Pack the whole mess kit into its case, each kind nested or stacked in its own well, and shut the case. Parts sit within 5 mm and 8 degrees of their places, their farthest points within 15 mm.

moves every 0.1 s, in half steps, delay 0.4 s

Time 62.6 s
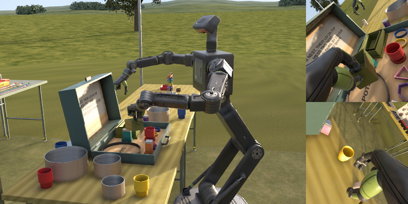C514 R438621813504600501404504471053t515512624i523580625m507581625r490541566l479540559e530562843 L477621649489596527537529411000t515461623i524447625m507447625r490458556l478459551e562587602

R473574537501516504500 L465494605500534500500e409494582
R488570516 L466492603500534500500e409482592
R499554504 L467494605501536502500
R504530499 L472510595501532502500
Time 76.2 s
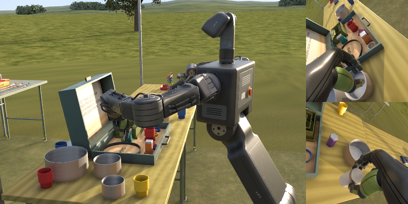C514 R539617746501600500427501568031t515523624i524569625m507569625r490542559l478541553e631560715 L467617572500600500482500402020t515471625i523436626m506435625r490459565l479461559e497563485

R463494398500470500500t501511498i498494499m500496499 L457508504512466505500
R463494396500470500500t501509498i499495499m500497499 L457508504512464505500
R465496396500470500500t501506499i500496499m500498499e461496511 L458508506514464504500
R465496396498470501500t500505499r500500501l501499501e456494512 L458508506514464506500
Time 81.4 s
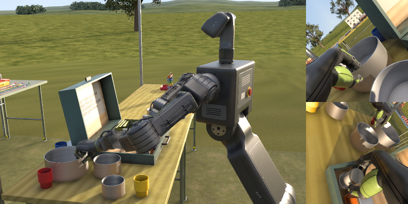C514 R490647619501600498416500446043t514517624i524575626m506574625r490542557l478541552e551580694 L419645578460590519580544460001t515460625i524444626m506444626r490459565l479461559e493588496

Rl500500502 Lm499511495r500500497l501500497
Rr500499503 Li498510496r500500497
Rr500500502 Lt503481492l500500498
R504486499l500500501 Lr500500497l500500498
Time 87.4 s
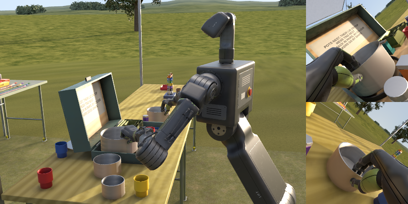C514 R520648774480592533450461578004t515537624i524556626m506556625r490540566l478539560e608581716 L468641621465578552543562435000t514458624i523443625m504444625r489457556l478458551e500608504

Rt501516494i497491496m499495497r500500497l501500497 Lt501505500i500495500m499497499
Rt502521492i498491495m499492496 Lt501512500i500492500m501494499r500502504l501502504
Rr500500497l501501497 Li500496500m501493499r500501504l500501503
Ri498491496m500491495r500500497 Lt500506500i500499500m502497500r500500505l501502506
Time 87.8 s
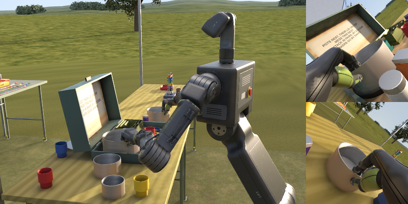C514 R520647774480592533450461578001t515537624i524553626m506553625r490540566l478539560e608581716 L468644621465578551542562434004t514460624i524441625m504441626r490457556l478458551e501609505

Rr500500497l500500498 Lt500501500i500502500m502501500r500501505l500501503
Rr500500497l500500498 Lr500500504l500500503
Lr500500502l500500502
Rr500501497l500501498 Lr500500502
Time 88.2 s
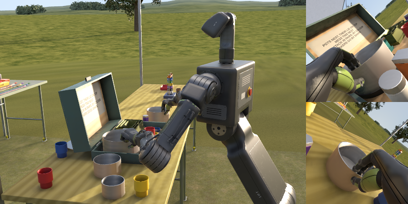C514 R520648774480592533450461578000t515540624i524552625m506553625r490540562l479540556e608581716 L468644621465578551542562434021t515471624i524435625m505434625r490458560l478460555e501610504

R501494498 L501496498l501500501
R501480498 L501484498l501500501
R501462498502500501500t503518493r499501498l500501498 L499466496t500506500i500494500m500494500r500501501
R500438494505500503500 L489448489498498499500t500518500i500482500m500482500
R498418486505498505500 L473438478495492495500t500527500i500472500m500476500
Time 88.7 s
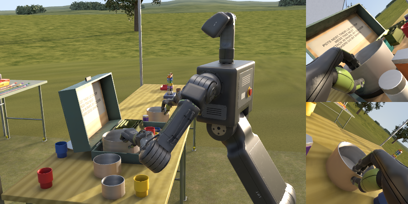C514 R520648774480592533450461578000t515540624i524553625m507553625r491540558l479541553e608581716 L468644621465578552542562434018t515470624i524437625m506436625r490459565l478461558e501610504

R491402469505494505500m498490495r500502499 L449454458491486490500i500479500m500479500
R486402450505488505500 L426480442488480487500
R480418427505482503500e521470502 L413494435488476487500
R473436412503480503500e515474502 L411496434486476487500i500499500
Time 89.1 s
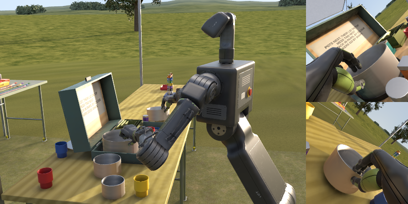C514 R520639773479591535451459577000t516539624i524553626m507554625r490541556l478542551e612577717 L466636620464579550544561434042t515482625i524424626m506424626r490460566l479461559e496603503

R468460401502476501500 L411498434486476485500
R467478395502476501500 L411498434486476485500
R466486393501474502500 L413496435486476485500
R468488393501474502500 L413496435486476485500e484464500
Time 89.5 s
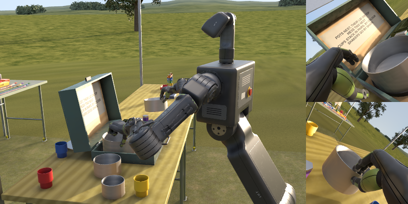C514 R516621761473590535444456570000t515540624i524553626m506554625r490543556l478542551e617570717 L450632607465586538559551438075t515498624i524408625m506408625r490460566l479461559e492591498

R469488395500474500500 L413498435487478485500
R469490395500476500500 L413498433489478482500
R466490393501476502500m499489494e468506503 L413498433491476482500
R466490393501474502500e463506502 L411496435493476481500
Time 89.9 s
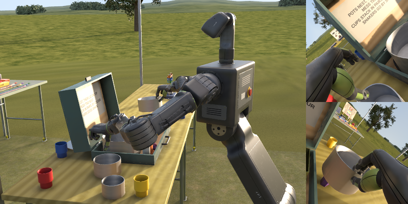C514 R508617739467589530433455559000t515540624i524553626m506554625r490543556l478542551e616571717 L431632593470593522575537445075t515499624i524408626m506408625r490460566l479461559e489583497

R467488395500474500500e459508501 L414498437493476481500
R469490397500474500500e452508499 L414498437493476481500
R469490395499474502500e449508497 L411498434491476484500
R469490395499476502500e443508495 L413500435491478484500
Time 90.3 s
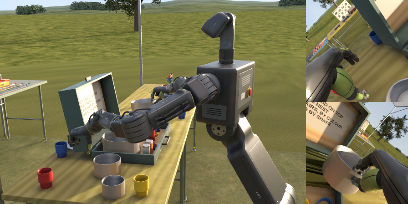C514 R501615716462589524423455546000t515540624i524553626m505554625r490543556l478542551e609572718 L412632578480597511587523456075t515499624i524408626m506408625r490460566l479461559e485580500

R467488395501476502500 L429512445492480486500
R467488395501474502500 L445528459495484489500
R469488397501474502500 L471534477
R471490396499474502500t504517494i497489496m501488493e430506480 L492532492498496501500
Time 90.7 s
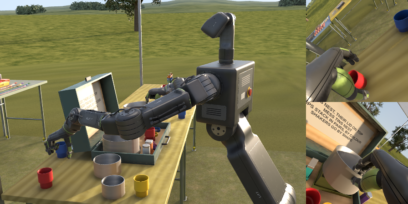C514 R493614694458589516416455530000t515540624i524553626m504554625r490543556l478542551e598574717 L393632564493600503596508471075t515499624i524408626m506408625r490460566l479461559e479580510

R471488396499474502500 L503518497
R470490398500476500500 L504504501
R472500408500478500500
R477512423501482502500e446512471
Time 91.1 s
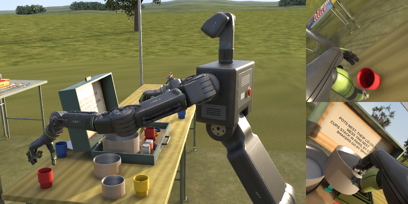C514 R485612671456589508412455514000t515540624i524553626m505553625r490543556l478542551e584576714 L383638556500600500598500480075t515499624i524408626m506408625r490460566l479461559e476582519

R488522456499490502500
R498526484499496502500 L504496501
R504518499
hold
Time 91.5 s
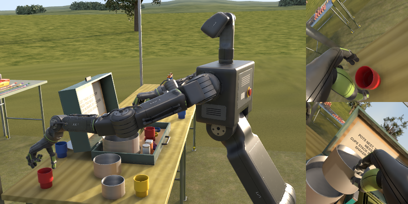C514 R478612649456590500410456499000t516539624i523553626m508553625r490543556l478542551e570578708 L383640556500600499598500481075t515499624i524408626m506408625r490460566l479461559e476582519

hold
hold
hold
hold
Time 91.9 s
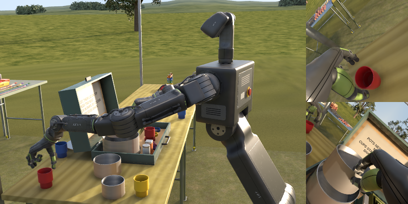C514 R476617645455589498411455496000t516539624i523553626m508553625r490543556l478542551e569581707 L383640556500600499598500480075t515499624i524408626m506408625r490460566l479461559e476582519

R505498503t502518493i498490496 L505496503
R505498505 L505494505
hold
L504496501
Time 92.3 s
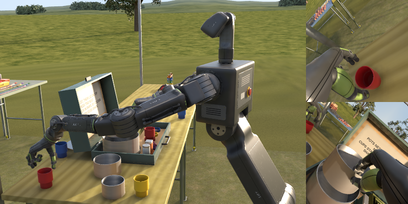C514 R476617645455589498411455496000t516539624i523553626m508553625r490543556l478542551e569581707 L383640556500600499598500481075t515499624i524408626m506408625r490460566l479461559e476582519

hold
hold
R502504501502500506500
R501514502503500512500t502517493i498491496
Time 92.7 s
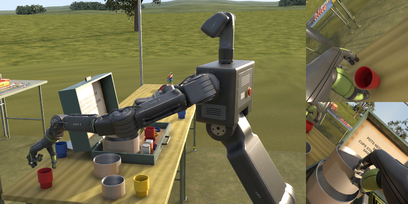C514 R476617646455589499411455496000t516539624i523553626m508553625r490543556l478542551e569581707 L384640557500600499598500480075t515499624i524408626m506408625r490460566l479461559e476582519

R499532504503500512500
R499546504503500512500
R499562502502500506500e506542486
R498568499499500498500
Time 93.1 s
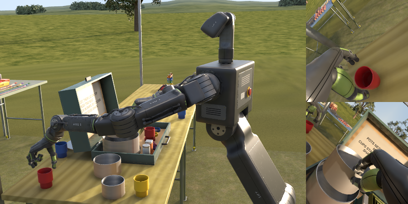C514 R476618646453588499412453496000t516539624i524553626m508553625r490543556l478542551e570583707 L384640557500600499598500481075t515499624i524408626m506408625r490460566l479461559e476582519

R498554499501500487500
R498538501502500479500
R496522501502502470500
R496514501501502466500t502516494i498492497m497488492
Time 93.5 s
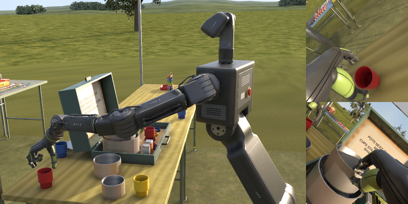C514 R475630647449586501414449495000t516539624i524553626m508553625r490543556l478542551e572592704 L384640557500600499598500481075t515499624i524408626m506408625r490460566l479461559e476583519

R496508499500500465500
R496508501502500464500
R496508501503502466500e450450479
R496510501502502464500m498490494e451456474
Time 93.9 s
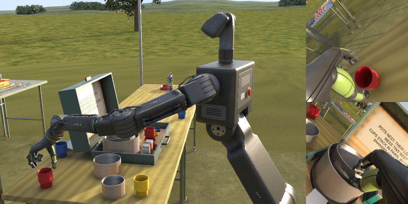C514 R474638647466594502406466495000t516539624i524553625m508553625r490543556l478542551e565587702 L384640557500600499598500481075t515499624i524408626m506408625r490460566l479461559e476582519

R496510501502502464500
R498510499502502464500m499492495
R498506499502500468500t502517494m501493497
R498506501501500473500
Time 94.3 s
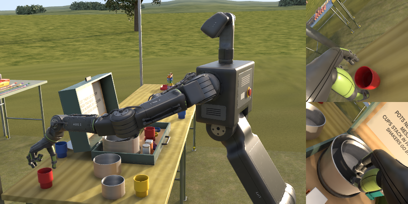C514 R474641646492600503400492495000t516539624i523553625m507551623r490543556l478542551e555577698 L384640557500600499598500481075t515499624i524408626m506408625r490460566l479461559e476582519

R498504501501502481500
R500502500502500485500t501514495i499495498m500495497
R502502499502500491500t500505499i500498500m500498499
R500498500t500499500i500501500m500501500
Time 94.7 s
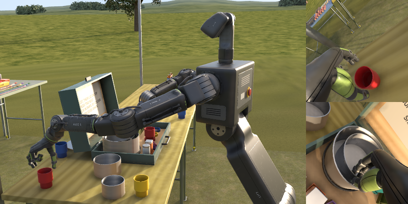C514 R474644646517598504402517496000t516538624i523552625m505550623r490543556l478542551e547573692 L384640557500600499598500481075t515499624i524408626m506408625r490460566l479461559e476582518

Rt500497500i500503500m500503500
R500494500t500496499i500505500m500506500
R500484500501500502500i500505500m499505500
R500472500499500504500i500503500
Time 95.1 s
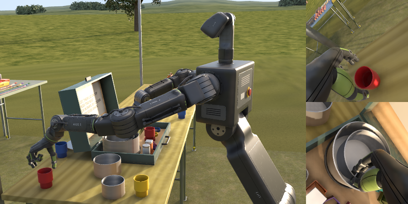C514 R473645646526596504404526497000t516537625i524552626m506550624r490543556l478542551e545573689 L384640557500600499598500481075t515499624i524408626m506408625r490460566l479461559e476582518

R494464500498500509500t499500500i500503500m500502501r500499502l500499501
R485462500499500511500t500501500
R477474500501500510500t500501500m501502501r500498506l501497503
R477490498500500508500i500501500m501503501r500499504l501499505
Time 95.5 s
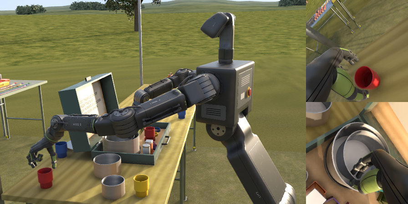C514 R473643646525597505403526497009t516533624i523558625m505556624r490543556l478542551e545572690 L384640557500600499598500481075t515499624i524408626m506408625r490460566l479461559e476582518

R485498500l500499504
R498498501t499500500r500500502l500500502
Rl500500502
R504498501r500500502
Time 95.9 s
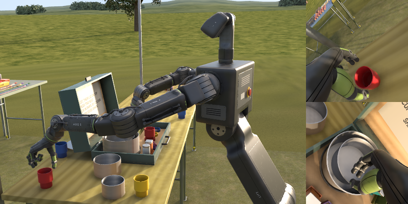C514 R468637646519598504402519496011t516533624i523560625m506558625r490541560l479539553e544570689 L384640557500600499598500481075t515499624i524408626m506408625r490460566l479461559e476582518

R502498499r500500502e497492497
R497498490499500502500r500500502l501500502
R490498478497500505500r500500502
R481498462496500507500
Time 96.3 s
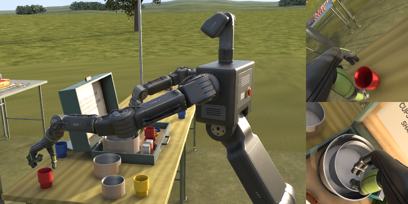C514 R467637646518598504402518496012t515533624i523560625m506560625r490541563l478539557e544571689 L384640557500600499598500481075t515499624i524408626m506408625r490460566l479461559e476582518

R476500451496500509500r500499501
R476512453496500509500
R483524463498500507500
R496524478499500504500
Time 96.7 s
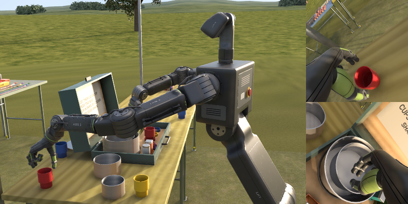C514 R465637643516599503401516496012t515533624i523560625m506560625r490541565l479539559e542571686 L384640557500600499598500481075t515499624i524408626m506408625r490460566l479461559e476582518

R505516488
R510506491
R511500489
R511496489
